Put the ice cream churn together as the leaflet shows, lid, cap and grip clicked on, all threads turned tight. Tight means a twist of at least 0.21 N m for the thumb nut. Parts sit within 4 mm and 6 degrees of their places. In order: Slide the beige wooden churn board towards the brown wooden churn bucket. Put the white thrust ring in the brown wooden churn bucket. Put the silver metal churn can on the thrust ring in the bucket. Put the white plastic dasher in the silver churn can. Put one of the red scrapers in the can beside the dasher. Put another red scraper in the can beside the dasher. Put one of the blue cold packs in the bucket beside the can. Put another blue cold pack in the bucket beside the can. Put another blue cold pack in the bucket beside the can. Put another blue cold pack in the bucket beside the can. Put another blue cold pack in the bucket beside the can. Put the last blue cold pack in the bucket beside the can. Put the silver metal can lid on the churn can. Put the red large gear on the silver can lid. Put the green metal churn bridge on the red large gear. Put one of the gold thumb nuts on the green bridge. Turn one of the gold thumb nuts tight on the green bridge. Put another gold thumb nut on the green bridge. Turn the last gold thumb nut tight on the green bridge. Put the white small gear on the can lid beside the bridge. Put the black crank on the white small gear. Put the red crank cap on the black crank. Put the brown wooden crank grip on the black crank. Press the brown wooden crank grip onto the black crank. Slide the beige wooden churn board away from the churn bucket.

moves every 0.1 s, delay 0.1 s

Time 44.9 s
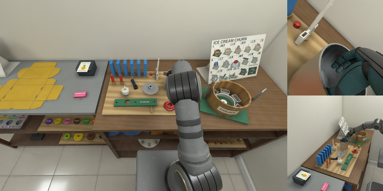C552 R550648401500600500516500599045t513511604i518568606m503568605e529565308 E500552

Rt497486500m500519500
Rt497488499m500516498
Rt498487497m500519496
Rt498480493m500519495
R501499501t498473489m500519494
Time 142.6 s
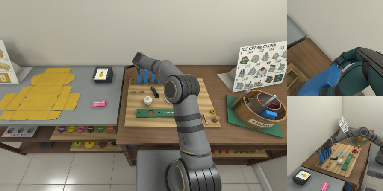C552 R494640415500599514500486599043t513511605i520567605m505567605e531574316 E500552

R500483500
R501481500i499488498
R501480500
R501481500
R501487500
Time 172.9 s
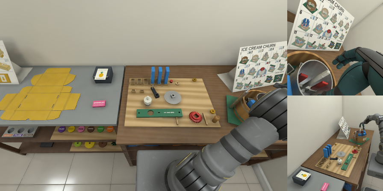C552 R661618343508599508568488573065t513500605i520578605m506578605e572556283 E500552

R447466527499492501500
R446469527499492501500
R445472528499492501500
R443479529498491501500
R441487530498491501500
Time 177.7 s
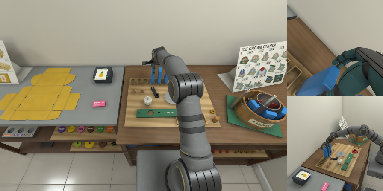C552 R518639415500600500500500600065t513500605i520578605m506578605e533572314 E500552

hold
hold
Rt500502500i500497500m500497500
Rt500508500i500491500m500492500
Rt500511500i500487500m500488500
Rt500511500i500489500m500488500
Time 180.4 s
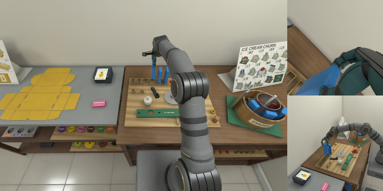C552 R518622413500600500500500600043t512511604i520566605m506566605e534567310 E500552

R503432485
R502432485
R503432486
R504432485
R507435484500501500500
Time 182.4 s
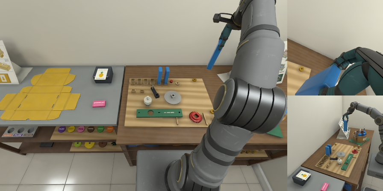C552 R588572377499600501545500590043t513510604i520565605m506565605e548548283 E500552

R565499476500513500500
R565499476500513500500
R564499476500513500500
R564500476500513500500
R564500476500513499500
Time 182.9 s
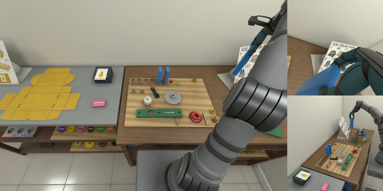C552 R613572367499600501559500580043t513510605i520565605m506565605e555550285 E500552

R565501476500512499500
R563504477500512500500
R558516484500510500500
R550532492500508500500
R538548502500505499500
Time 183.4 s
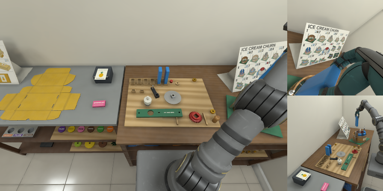C552 R642575357499600501574500567043t513510605i520565605m506565605e568557291 E500552

R527557510
R520562514
R516562515
R513553513t500523496
R509539509
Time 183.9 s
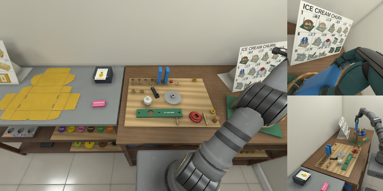C552 R654600361499600501576500565043t513510605i520565605m506565605e574563294 E500552

R504522505
R501510502
hold
hold
hold
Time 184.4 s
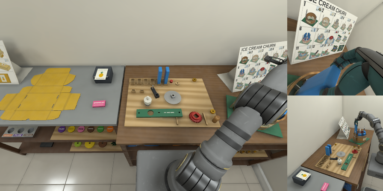C552 R656609363500600501576500565043t511510604i520565605m506565605e575566296 E500552

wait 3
R499499501t503523496
hold
hold
R499499500
hold
hold
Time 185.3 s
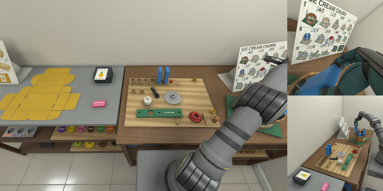C552 R656609363500600501576500565043t512510605i520565605m506565605e575565296 E500552

R499502500
R499506501500500501500
R499514501
R500522501
R500528500
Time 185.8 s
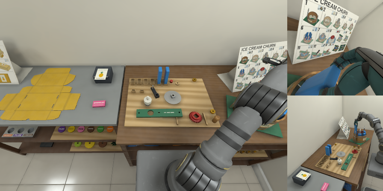C552 R655612363499600501576500565043t512510605i520565605m506565605e575565296 E500552

R499529500
R499530500
R499529500
R500525500
R500519500
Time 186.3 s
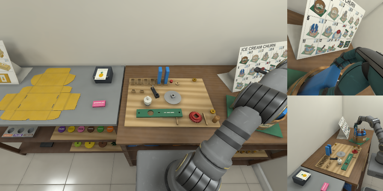C552 R655625363499600501576500565043t512510605i520565605m506565605e575566297 E500552

R500511500
hold
hold
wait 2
R500501501
R500503501
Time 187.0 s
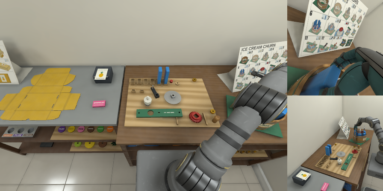C552 R655629363499600501576500565043t512510605i520565605m506565605e576567297 E500552

R500504501
R500504500
R500504500
R500505500
R500505500
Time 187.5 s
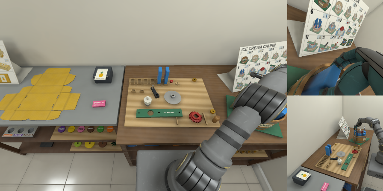C552 R655631363499600501576500565043t512510605i520565605m506565605e576568297 E500552

R500506500
R500506500
R500506500
R500506500
R500505500
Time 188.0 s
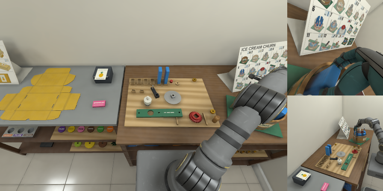C552 R655634363499600501576500565043t512510605i520565605m506565605e577568298 E500552

R500506500
R500505500
R499506500
R499505500
R499506501
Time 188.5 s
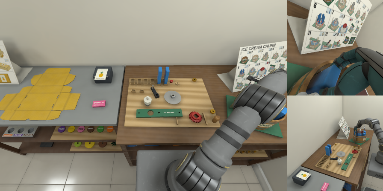C552 R655636363499600501576500565043t512510605i520565605m506565605e577569298 E500552

R500505501
R500505501
R500505500
hold
hold
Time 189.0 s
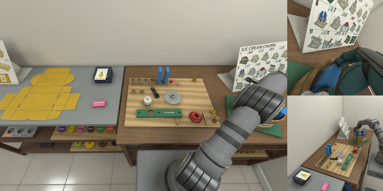C552 R655639363499600501576500565043t512510605i520565605m506565605e578570298 E500552

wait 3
R500500500t501512499i500494499m500495499
Rt500499500i500499500m500499500
Ri500501500m500501500
Rt500499500i500502500m500502500
Rt500499500i500503500m500503500
Rt500498500i500503500m500503500
Rt500493500i500508500m500508500
Ri500509500m500509500
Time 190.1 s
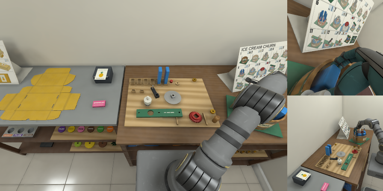C552 R655639363499600501576500565050t512506605i520569605m506569605e578570299 E500552

hold
hold
R500496500
R500488500
R495479505
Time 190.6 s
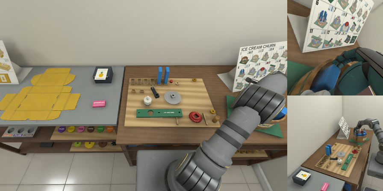C552 R655639363499600501576500565064t512501605i520577605m506577605e578570298 E500552

R487472512500497500500t500501500
R476474523500494501500
R465483533501491502500
R458492541501490503500
R454497544502489504500
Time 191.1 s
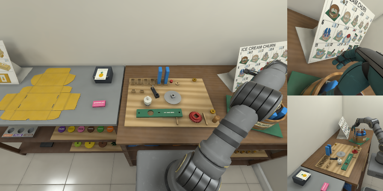C552 R647630371497600502571501570064t512501605i520577605m506577605e574567299 E500552

R453499544501488504500
R453499543502488503500
R450499540502488503500
R447499536502489503500
R444499531501489503500
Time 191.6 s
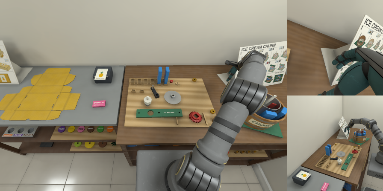C552 R628629388493600503559502581064t512501605i520577605m506577605e570569304 E500552

R443499528501489503500
R442499526501489503500
R441499525502490503500
R441499524502490503500
R440498524502490503500
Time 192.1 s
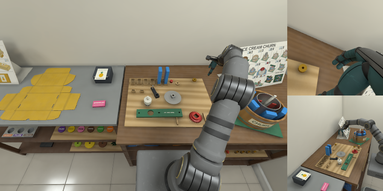C552 R603629401488599503545503589064t512501605i520577605m506577605e563568307 E500552

R441498524501489503500
R441498524501489503500
R440499522501489503500
R439499518501489504500
R438499513501489504500
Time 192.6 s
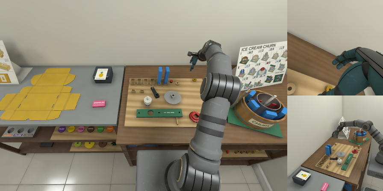C552 R574628412483598502529503596064t512501605i520577605m506577605e556569310 E500552

R437499508502489504500
R437498504502488503500
R436499502502488503500
R437499501501488503500
R437500501501488504500
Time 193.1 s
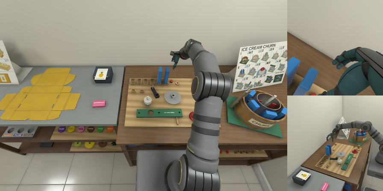C552 R546628415478597501511501599064t512501605i520577605m506577605e549568311 E500552

R448503501501490503500
R468509501501494502500
R487512500
hold
hold
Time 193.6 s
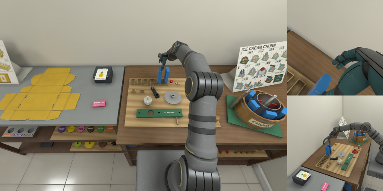C552 R530631415475597500501500600064t512501605i520577605m506577605e545568312 E500552

hold
R500500500
hold
R500503500
R501510500
R501515499
R501517499501500501500
